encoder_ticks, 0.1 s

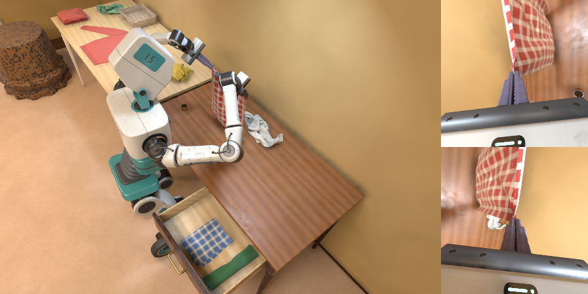R joints 109 40 -68 99 -94 88 -41, 549 -124 1185, 60 29 -75, 76 10 65, 2. L joints 115 44 -71 109 -95 95 -21, 509 160 1186, 65 -12 -75, -76 -10 -65, 2. Torso joints 307. Base. Camera -144 -1018 2118, 34 54 -77, 87 -50 3
3288,2507,1280,3177,980,3044,1586,2,3356,2551,1244,3293,965,3129,1804,2,307,0,0,2048

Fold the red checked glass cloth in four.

3285,2527,1287,3221,1009,3068,1616,0,3352,2562,1254,3330,1002,3147,1841,5,307,0,0,2048
